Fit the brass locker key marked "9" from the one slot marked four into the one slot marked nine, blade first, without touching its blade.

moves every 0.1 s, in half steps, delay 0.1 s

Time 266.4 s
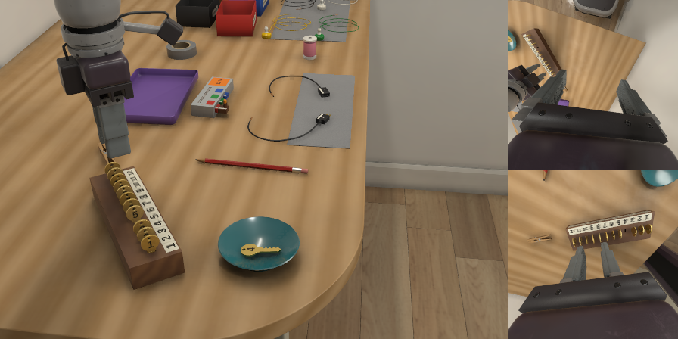C534 R453603417501600499542499409030e451490374 L399553396499600499400499508094e379444354

done
